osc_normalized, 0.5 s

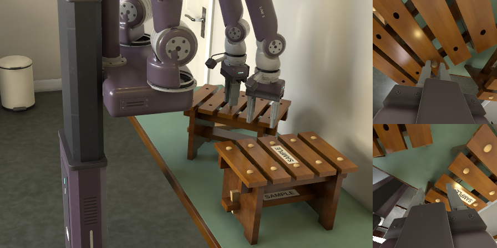R 320 -220 253, 0 1 -100, 72 -70 0, 56. L 320 -16 232, 0 0 -100, 0 -100 0, 22. Base. Camera -352 -1385 842, 33 85 -42, 94 -34 5

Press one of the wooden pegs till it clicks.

[0.000, 0.000, 0.000, 0.000, 0.000, 0.000, -0.20, -0.001, -0.004, -0.042, 0.000, 0.000, 0.000, 0.99, 0.000, 0.000, 0.000]
